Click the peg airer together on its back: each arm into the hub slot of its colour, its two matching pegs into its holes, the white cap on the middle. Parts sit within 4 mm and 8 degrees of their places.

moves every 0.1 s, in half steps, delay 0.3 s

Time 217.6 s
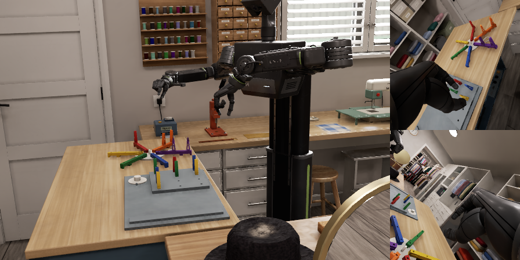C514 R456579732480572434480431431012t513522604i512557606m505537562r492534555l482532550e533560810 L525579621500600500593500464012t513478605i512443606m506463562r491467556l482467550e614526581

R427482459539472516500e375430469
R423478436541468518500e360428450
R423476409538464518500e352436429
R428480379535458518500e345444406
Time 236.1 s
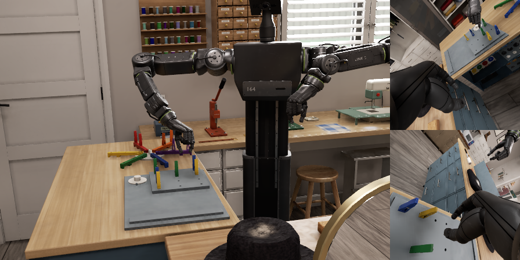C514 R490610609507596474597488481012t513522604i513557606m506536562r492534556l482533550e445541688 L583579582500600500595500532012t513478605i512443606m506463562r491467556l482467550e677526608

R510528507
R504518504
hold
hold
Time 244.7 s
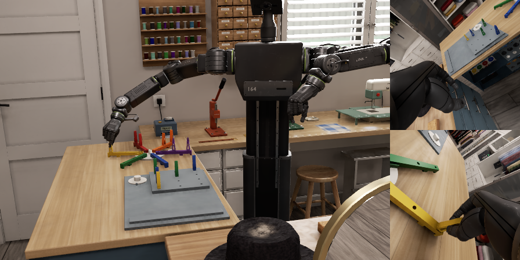C514 R401626690474596489487485402002t511529604i513548606m506538552r491536547l482535543e474553740 L584579582500600500595500532012t513478605i512443606m506463562r491467556l482467550e677526608

R499508501t501505499i500493498
R501500501t501500500i499500500
R501498501t500499500i499501500
R501496501t500498500i499501500
R501488501t500498500i499502500
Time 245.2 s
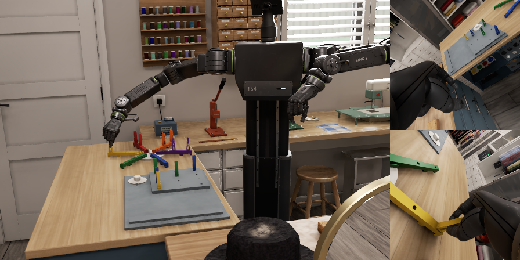C514 R401626690474596490487486402003t511528604i514549606m506538552r491536547l482535543e474553740 L584579582500600500595500532012t513478605i512443606m506463562r491467556l482467550e677527608

R501476501t500497500i499503500
R501450501t501494500i499508499m500500503r500500502l500499503
R503428500t501495500i499506499m500499503r500499503
R508424494500498500500t502498500m500499507r500498506l500498505
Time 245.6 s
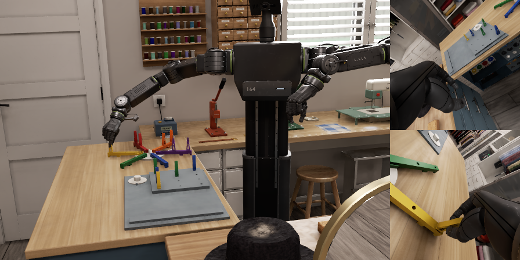C514 R401625690474596490487486402006t511526604i513551606m506538553r491536547l482535543e474551741 L583579582500600500595500532012t513478605i512443606m506463562r491467556l482467550e677527608

R515434484500492500500l500500503
R529458459500478500500r500500503l500500502e497466500
R544478430499464501500r500500502l501500501
R564492396500448503500m499500502r500500502l501500501
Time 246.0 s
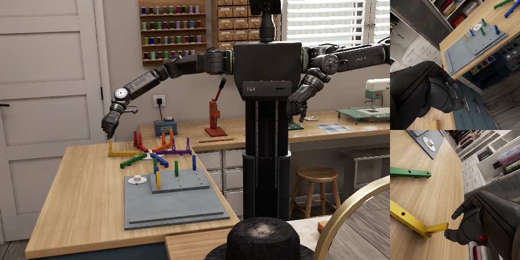C514 R402616690474596490487486402013t512521604i512557605m506536558r491534552l481533547e475546742 L583579582500600500595500532012t513478605i512443606m506463562r491467556l482467550e677526608

R578498371500436503500
R589498356500428503500l500500501
R591498351499426501500m500500501
R592498349499424501500e434506427
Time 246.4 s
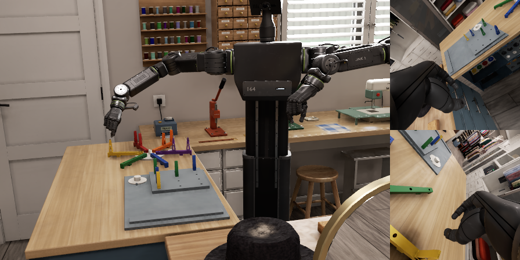C514 R409612678476596485507486401012t513522604i512557605m505536561r491534555l482534548e474542742 L583579582500600500595500532012t513478605i512443606m506463562r491467556l482467550e677526608

R594498348499422501500e430504416
R595498349499422501500e425502398
R594498348497422503500
R594498348497424503500
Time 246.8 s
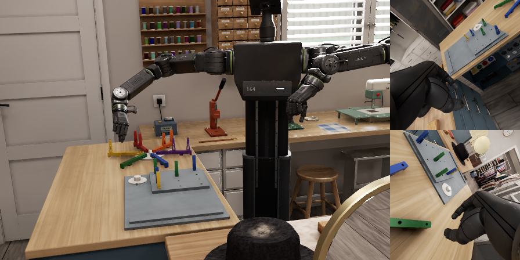C514 R422612654483596477546487412012t513522604i512557605m505536562r491534555l482533549e466543734 L583579582500600500595500532012t513478605i512443606m506463562r491467556l482467550e677526608

R594498348497424503500
R594498348497424503500
R592496349497424503500
R594496348496424502500
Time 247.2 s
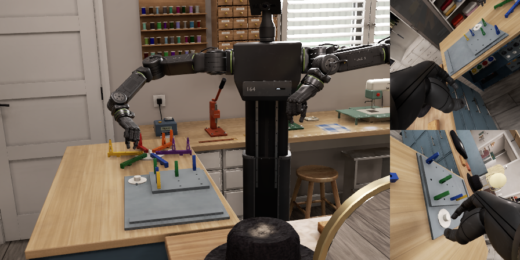C514 R437612629493595471578487439012t513522604i512557605m505536562r491534555l482533549e453544716 L583579582500600500595500532012t513478605i512443606m506463562r491467556l482467550e677526608

R592496349497426500500e497490293 Le500498500
R589498356497430500500
R582500372497438500500
R566508403497452500500
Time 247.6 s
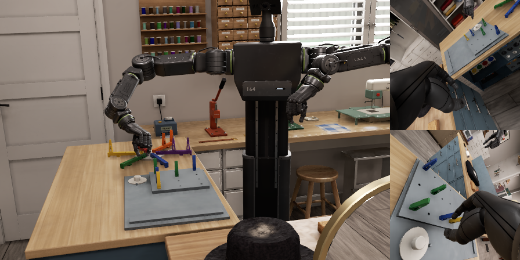C514 R451612604504595469597488477012t513522604i512557605m505536562r491534555l482533549e445541688 L583579582500600500595500532012t513478605i512443606m506463562r491467556l482467550e677526608

R546514434497466500500
R525520466
R512520487
hold
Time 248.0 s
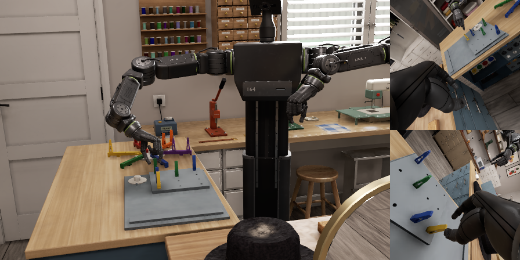C514 R464613583515595472598488512012t513522604i512557605m505536562r491534555l482533549e449542655 L583579582500600500595500532012t513478605i512443606m506463562r491467556l482467550e677526608

hold
R501502501
hold
hold
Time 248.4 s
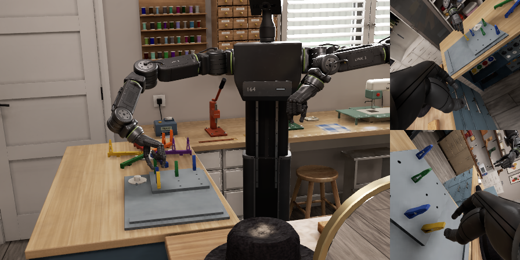C514 R465615581516594471598488516012t513522604i512557605m505536562r491534555l482533549e451544652 L583579582500600500595500532012t513478605i512443606m506463562r491467556l482467550e677526608

hold
hold
hold
R502498504
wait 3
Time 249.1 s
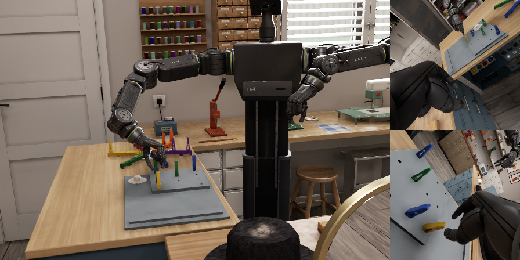C514 R465616581516594471598488515012t513522604i512557605m505536562r491534555l482533549e451544652 L583579582500600500595500532012t513478605i512443606m506463562r491467556l482467550e677526608

R500514503
R500528503500498500500
R500540503e511532488
R500540503
R501534501
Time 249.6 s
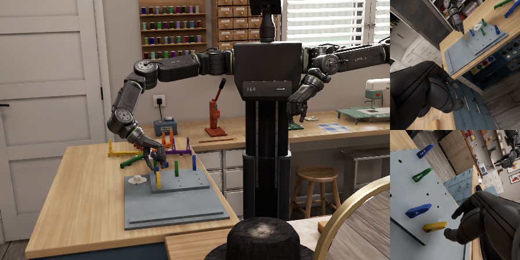C514 R465618581516594471598488516012t513522604i512557605m505536562r491534555l482533549e451545651 L583579582500600500595500532012t513478605i512443606m506463562r491467556l482467550e677526608

R503526503
R503516503
hold
hold
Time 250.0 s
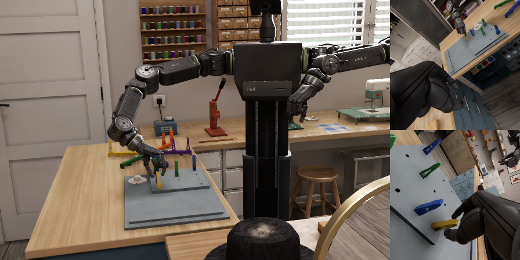C514 R465623581517594472598487516012t513522604i512557605m505536562r491534555l482533549e452549650 L583579582500600500595500532012t513478605i512443606m506463562r491467556l482467550e677526608

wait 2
R501498501t500504501i501494500l501499501
R501500501500502500500
Rt500504500i501494500
R501502501t500506500i500494500
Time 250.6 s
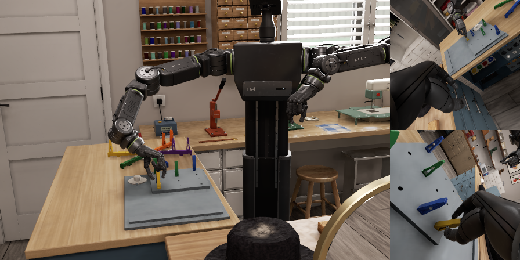C514 R465625581517594472598488516012t513522604i512557605m505536562r491534555l482533549e453550649 L583579582500600500595500532012t513478605i512443606m506463562r491467556l482467550e677526608

R501500501t500506500i500495500
R501498501t500505500i501494500e503508500
R501496501t500503498i501495498e501510501
R501494501t501507497i502490496m500500498r500500498l500501499
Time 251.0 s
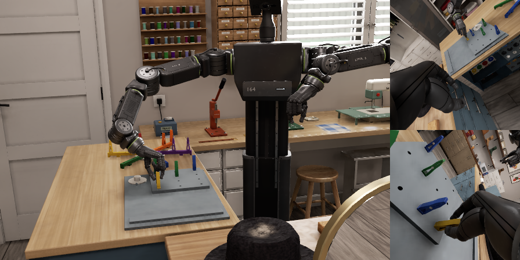C514 R465625581516594472598488515004t513527605i513550606m505536562r491534555l482533550e453550649 L583579582500600500595500532012t513478605i512443606m506463562r491467556l482467550e677526608

R501488501t501512495i502487494m500500497l500500498
R503478503r500500497
R503452503t502513496m500500497l501500498
R502424504i502489496r500500498l501500498
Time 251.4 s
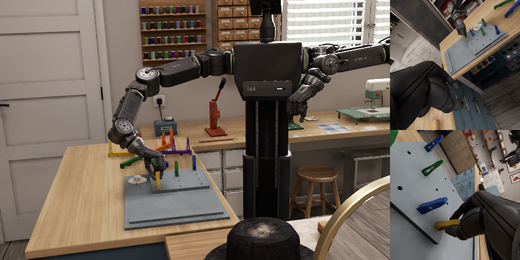C514 R465625581516594471598488515002t513527604i514548605m505536561r492534554l482533549e453551650 L583579582500600500595500532012t513478605i512443606m506463562r491467556l482467550e677526608

R498400511500504500500m500500497r500500498
R491392525500510500500r500500498l500500498
R480400552500522500500
R468416581499536499500m500500498r500500498l500500498
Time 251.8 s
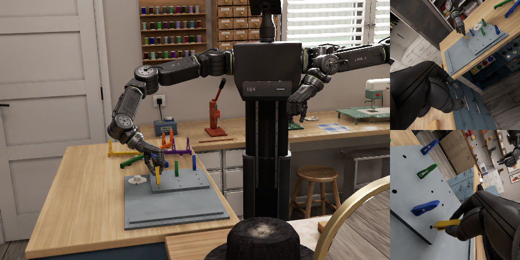C514 R465617581516594471598488515002t513528604i514548605m505537558r492534552l483533547e450547654 L583579582500600500595500532012t513478605i512443606m506463562r491467556l482467550e677526608

R454446614499550499500
R442470639500562500500
R438486654501568499500m500501498r500501498l500501499
R435494659501572499500e528490700 Le497500497
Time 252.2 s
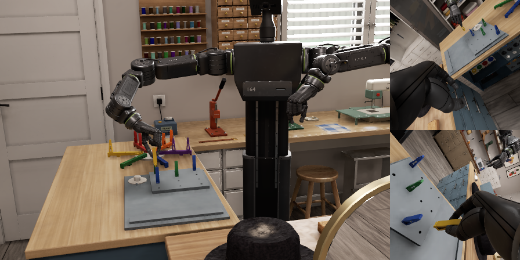C514 R461602589512594469599488502001t513528604i514548605m505537555r492534550l482533545e445541673 L583579582500600500595500531012t513478605i512443606m506463562r491467556l482467550e677526608

R436498661501574499500e547496693
R438500659500574500500
R438502659500574500500
R435500659500572500500
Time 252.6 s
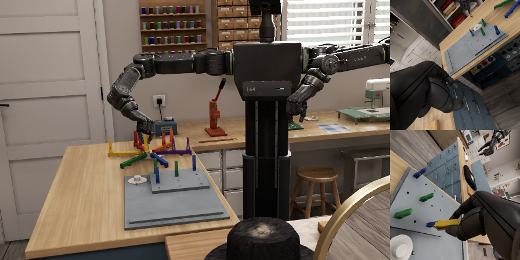C514 R452600610501594467595488471002t513528604i514548605m505537554r492534548l482534544e446539697 L583579582500600500595500532012t513478605i512443606m506463562r491467556l482467550e677526608

R434498661500572500500
R432498659500574500500
R434500658501574499500
R434506658501574499500e592476580
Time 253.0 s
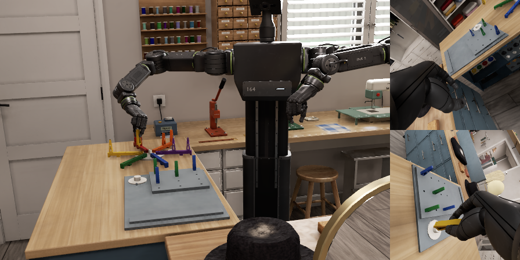C514 R440600638487594469572488432002t513528604i514548605m505538553r492534548l482534544e462537730 L583579582500600500595500532012t513478605i512443606m506463562r491467556l482467550e677526608

R435522656500572500500e584482565
R435540654501570501500e571498550
R440560639501564501500e556516537
R451574617501554501500e535524524
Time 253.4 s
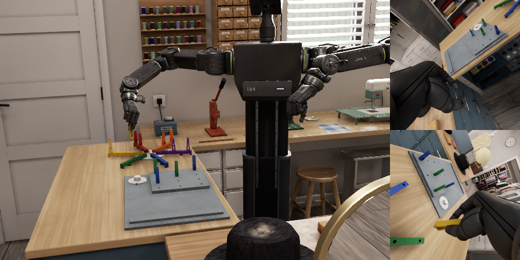C514 R430600660478594476543487411002t513528604i514548605m505538553r492534548l482534544e474535742 L583579582500600500595500532012t513478605i512443606m506463562r491467556l482467550e677526608

R465578584501540501500
R479572554501526501500
R489552528
R498534511
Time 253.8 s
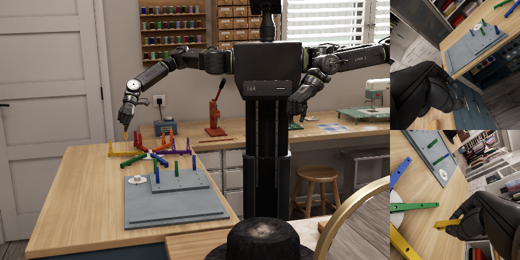C514 R420608683471594485509487401002t513528604i514548605m505538553r492534548l482534544e484537749 L583579582500600500595500532012t513478605i512443606m506463562r491467556l482467550e677526608

hold
hold
hold
hold
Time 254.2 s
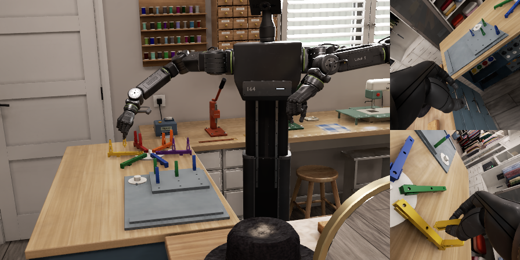C514 R417618690469594489497488401002t513528604i514548605m505538553r492534548l482534544e485542749 L583579582500600500595500532012t513478605i512443606m506463562r491467556l482467550e677526608

hold
hold
Rt503512496r500501499l500501499
R501500499
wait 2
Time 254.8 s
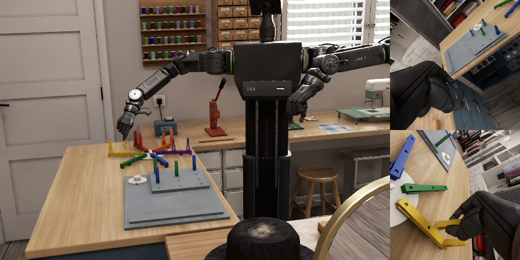C514 R417619690469594489497488401002t513528604i514548605m505538553r492535547l482534543e485542749 L583579582500600500595500532012t513478605i512443606m506463562r491467556l482467550e677526608

R501498501
hold
hold
R503498500504502504500
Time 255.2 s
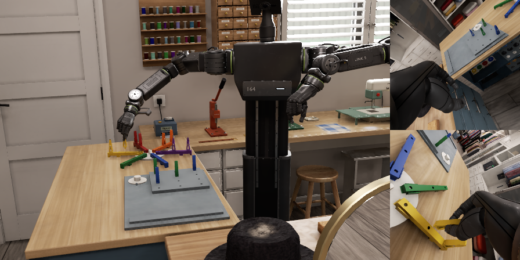C514 R417619690469594489497488401002t514528604i514548605m505538553r492535547l482535543e485543749 L583579582500600500595500532012t513478605i512443606m506463562r491467556l482467550e677526608

R504504498509502508500
R504522498
R503540500
R503534500
R501518501
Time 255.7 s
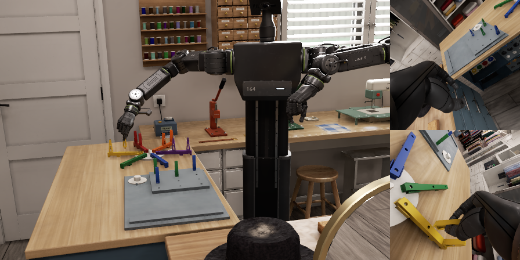C514 R418619690467594492497491400002t514528604i514548605m505538553r492535547l482535543e485541749 L583579582500600500595500532012t513478605i512443606m506463562r491467556l482467550e677526608

hold
R501500501
hold
hold
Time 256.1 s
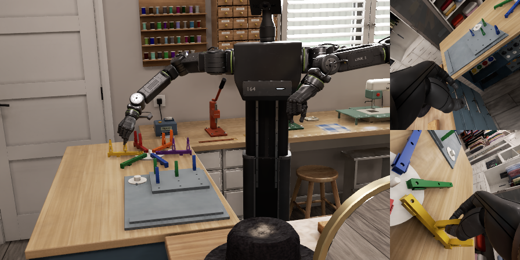C514 R418624690465594493497492400002t514529604i514548605m505538553r492535547l482535543e484544748 L583579582500600500595500532012t513478605i512443606m506463562r491467556l482467550e677526608

R499502501497502495500
R499504501492506490500
R499508501492508490500
R499516501
R499522501498504496500
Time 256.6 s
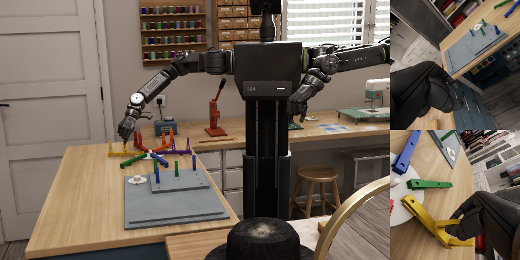C514 R418624690466594493496491400002t514529604i514548605m505538553r492535547l482535543e484544748 L583579582500600500595500532012t513478605i512443606m506463562r491467556l482467550e677526608

R497528500500504497500
R496528502
R496526502500504500500e496510496
hold
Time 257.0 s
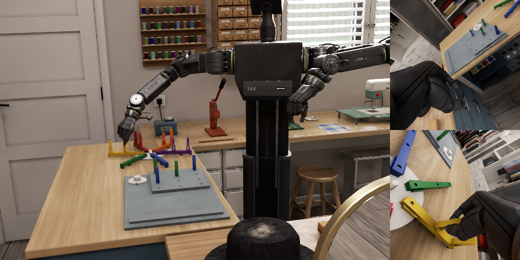C514 R418625690469595491492489401001t513529604i514549605m505538553r492535547l482535543e484546748 L584579582500600500595500532012t513478605i512443606m506463562r491467556l482467550e677526608

Rt501511497r499501500
hold
hold
hold
